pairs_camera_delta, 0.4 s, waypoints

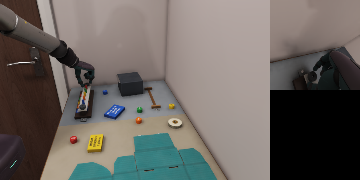R -243 -36 1025, 5 88 47, 68 -38 63, 18, tips 14 24 125, 15 70 125, 6 43 73, -10 40 62, -22 40 56. Base. Camera 483, -3 -89 -45

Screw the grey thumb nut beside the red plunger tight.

position x=+1 y=+1 z=-1 rotation rx=-0.4 ry=-20.6 rz=-10.8 grip=-1 thumb thumb_x=+0 thumb_y=+0 thumb_z=-1 index index_x=+0 index_y=-1 index_z=+0 middle middle_x=+0 middle_y=+0 middle_z=+1 ring ring_x=+0 ring_y=+0 ring_z=+3 little little_x=+1 little_y=+0 little_z=+2 | base forward=+0 left=+0 turn_left=+0.0
